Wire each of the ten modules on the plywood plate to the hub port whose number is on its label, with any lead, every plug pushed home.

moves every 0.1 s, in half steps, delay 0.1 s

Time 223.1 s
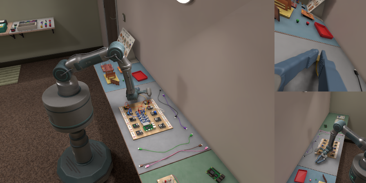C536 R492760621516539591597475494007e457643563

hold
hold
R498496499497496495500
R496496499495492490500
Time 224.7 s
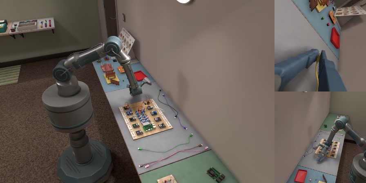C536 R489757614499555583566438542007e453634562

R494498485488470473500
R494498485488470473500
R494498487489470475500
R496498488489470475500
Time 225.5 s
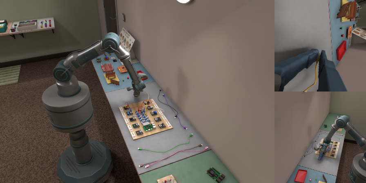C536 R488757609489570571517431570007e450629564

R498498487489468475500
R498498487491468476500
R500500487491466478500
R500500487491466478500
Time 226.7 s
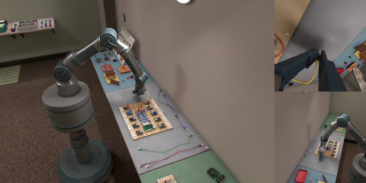C536 R490758601485587546438455564007e447623569

R506500489491464482500
R504500489491464482500
R506500489491464482500
R506498489491464482500
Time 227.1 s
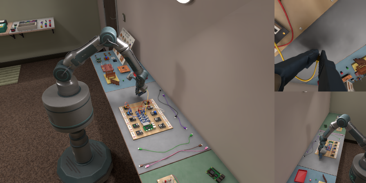C536 R492759599486592538419468548007e446622571

R507498492491464484500
R507500492491462484500
R507500492492462485500
R507500492492462485500
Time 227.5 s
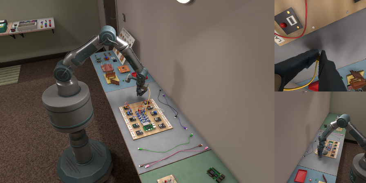C536 R494759597488595529406480527007e445621573

R507498492492464487500
R507498492492462487500
R507500492492462487500
R507500492492462487500
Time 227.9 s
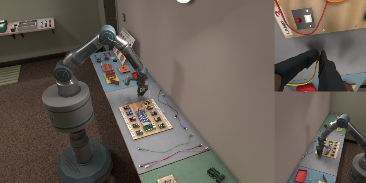C536 R495759596491597521400490502007e444620575

R504500495491464489500
R502500494492468491500
R499500496494474494500
R499500496496480494500
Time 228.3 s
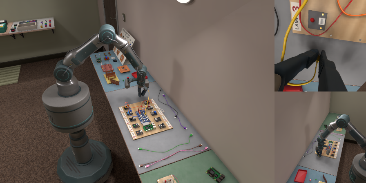C536 R497760594494599514403498477007e444620577

R500498500496486494500
R498498499497490497500
R497498501
R498498499500498500500
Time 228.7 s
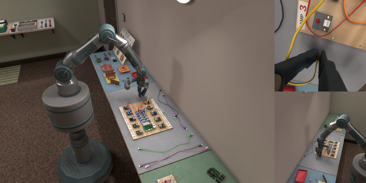C536 R497760594496599511406500466007e444620578

hold
hold
hold
R496508501
R496518501
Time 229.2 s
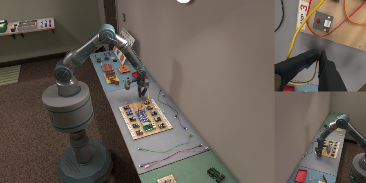C536 R497760594496599511406500465007e444620578

R497522501
R500518500
R498514499
R497510497
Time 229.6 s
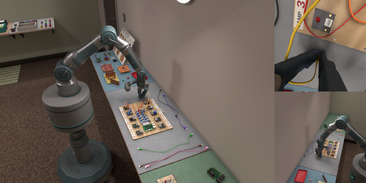C536 R497765594496599510406500465007e446623579

R499506496
R501508492
R502508488
R503508486
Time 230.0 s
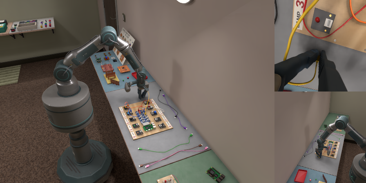C536 R497765593496599511406500465007e446623578

R503506486
R501504490
hold
R497502495
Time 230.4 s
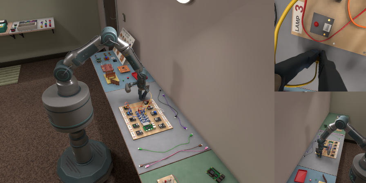C536 R498766592496599511406500465007e447624577

hold
hold
hold
R496494499
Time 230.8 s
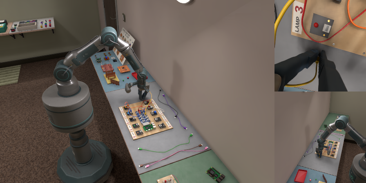C536 R498766591496599511406500465007e447624577

R496486499
R497482503502510501500
R496484505505522504500
R496488507506532508500
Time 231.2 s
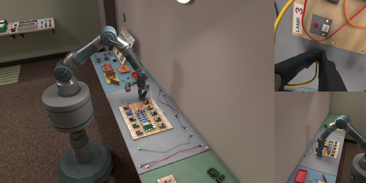C536 R498764591496599512405500470007e446623577

R495490509508536509500
R492490510509538510500
R492490510509538510500
R492490510509538511500
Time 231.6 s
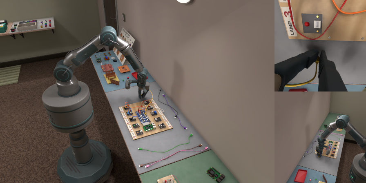C536 R497762593493598519400495494007e446622575

R494492513508538513500
R494494513510538514500
R493494515510536514500
R492492512508536513500
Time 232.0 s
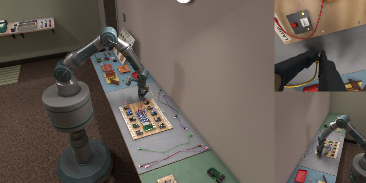C536 R496762596490596527403485520007e446623574

R491492514508536513500
R491492514510536514500
R493494515510536514500
R494494513509536516500
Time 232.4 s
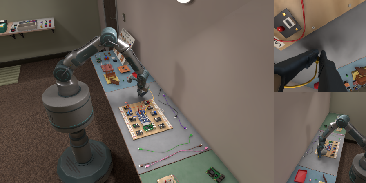C536 R495760598489593535413474541007e447623572

R493494515509536516500
R493494515509534518500
R493494515509534518500
R493494515511534518500
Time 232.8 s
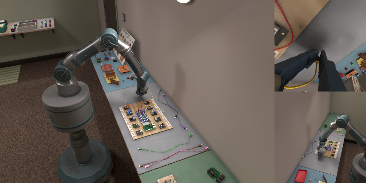C536 R494760601487589543429462559007e447624570

R493494515511534518500
R493494515511534518500
R493494515508534520500
R493494515510534520500
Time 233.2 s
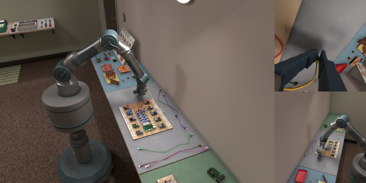C536 R493759604487584552451449571007e449626569

R495494515510532520500
R495494515510532520500
R495494515509532522500
R493494515509532522500
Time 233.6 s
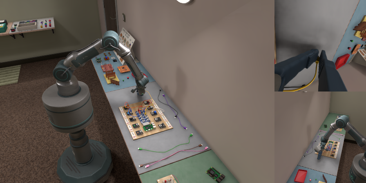C536 R493759607488579560476439576007e449627567

R496494513511532523500
R496494513511532523500
R495494515511532523500
R495496515509530522500
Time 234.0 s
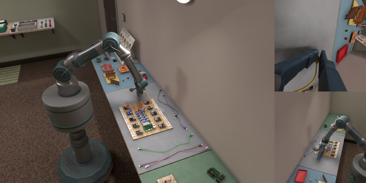C536 R492758610490573568504432573007e451629566

R495496515511530525500
R496496513511530525500
R496494513511528525500
R496494513511528525500
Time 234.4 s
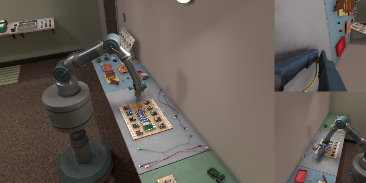C536 R492758613493566575530430565007e452631565

R496494513513528525500
R496496513513528525500
R497496514513528525500
R497496514512528527500
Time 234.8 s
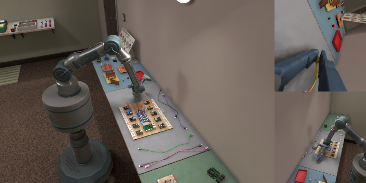C536 R492757615497559581554433551007e453633564

R497494514512528527500
R498496512512526527500
R496496511512526527500
R496496511512526527500
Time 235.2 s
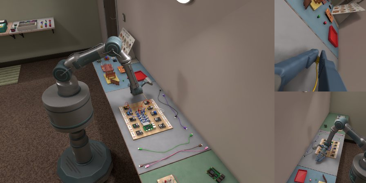C536 R492757618502552586574442533007e454635563

R496496511512526527500
R498496512514526528500
R499498510514526528500
R499498508513524525500
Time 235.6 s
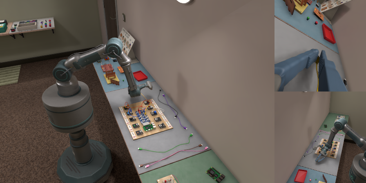C536 R492757620508545589589457514007e455638563

R498500506511520523500
R497498503508516520500
R497498503508514515500
R499498502505510510500
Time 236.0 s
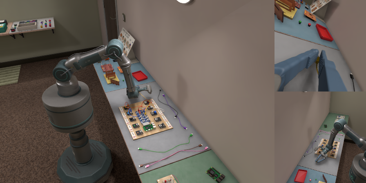C536 R492757621514541590596471499007e456640563

R497500501504506508500
hold
hold
hold
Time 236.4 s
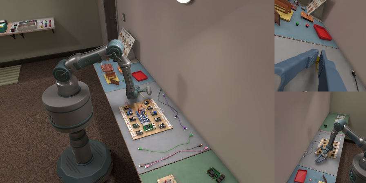C536 R492757621515539591597475494007e456641563

R499508504
R499520508
R499524508
R500518506500502500505
R499508504
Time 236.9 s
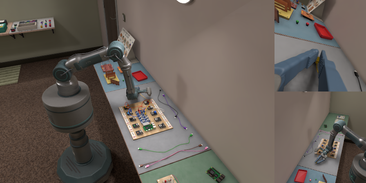C536 R492761623515539591597475494007e458644564

R497504501
hold
R497498497
R497496495
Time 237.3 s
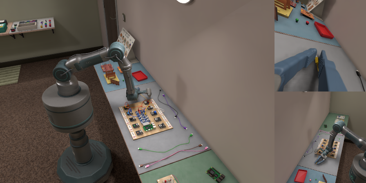C536 R492762623516539591597475494012e458645564

R496496492
R497498491
R496498492
hold
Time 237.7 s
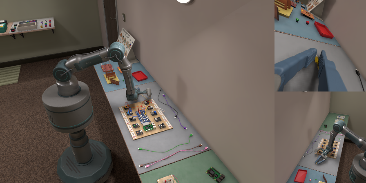C536 R492762622516539591597475493012e458645563

hold
hold
R496498501498498499507
R496496501
R497496501500486500500
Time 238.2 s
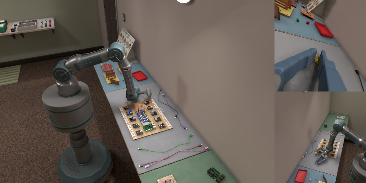C536 R492762621516540590597475494014e458645563

R496498501500474500500
R499498497500466500500
R499498496501466498500
R499498497501466498500
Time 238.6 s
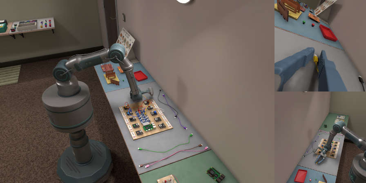C536 R492762621500539592596475511019e459647562

R497500497501468498500
R499500497498478499500
hold
hold
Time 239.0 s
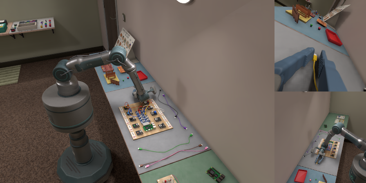C536 R492762621482539590593476528019e460652563

hold
hold
R497500497500494500500
R493500496497486501500
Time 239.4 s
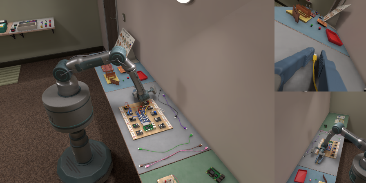C536 R492762621482539590593476529019e460652563

R491500495497482503500
R491502497497482503496
R492502497
R494504500
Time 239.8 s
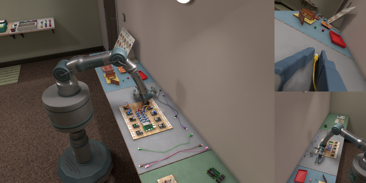C536 R490762620471540587590479539018e461654564

R498502499500500500500
R498504499
R498504499498500499493
R498504499499500497500
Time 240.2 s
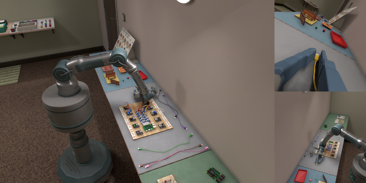C536 R490763620470540587590480540012e461655564

hold
hold
R499500502501500498497
hold
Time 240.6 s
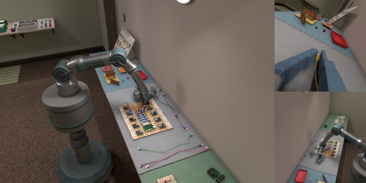C536 R490763620470540587589480540009e461655564

R499496502
R499492502
R499480497
R501466490
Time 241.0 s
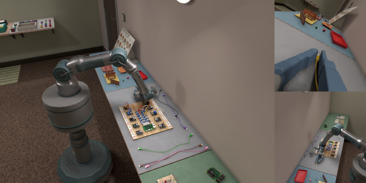C536 R490762620470540587589480540009e461655564

R502466488
R500480494
hold
hold
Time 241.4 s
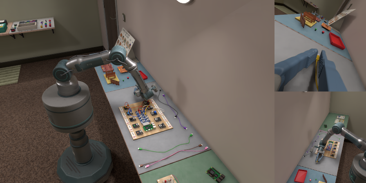C536 R491758618470540587589480540009e460651563

hold
R501484492497496495500
R501468484496492488500
R504452474493488483500
R502450469492486478500
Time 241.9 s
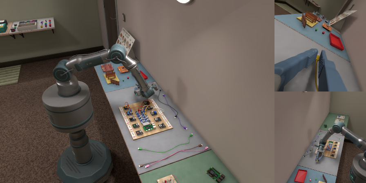C536 R491754616469543585587476544009e459648563

R504448463490482473500
R501448458489478471500
R501450458487476470500
R499456460487478468500
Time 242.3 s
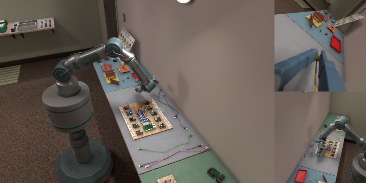C536 R492744609468555577575465556009e454636561

R500462462487478468500
R498466461489478469500
R500468462487476468500
R500472462487476468500
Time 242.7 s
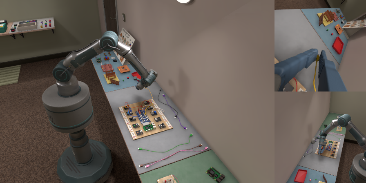C536 R493737601470567568556455569009e448625561

R501474465487478470500
R503480465487478470500
R503482465487478468500
R503484467487478468500
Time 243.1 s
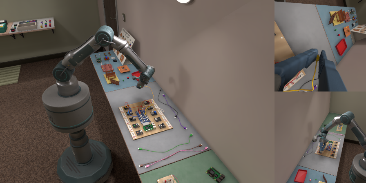C536 R494733594476579557534452581009e442617561

R505486468487478468500
R506488470487478468500
R508492471487478470500
R508494471487478470500
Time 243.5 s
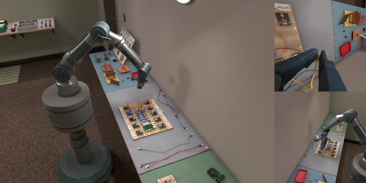C536 R495731587487587548511453588009e436610561

R510500472487478468500
R509502473487478468500
R511508474487478468500
R510510476487478468500
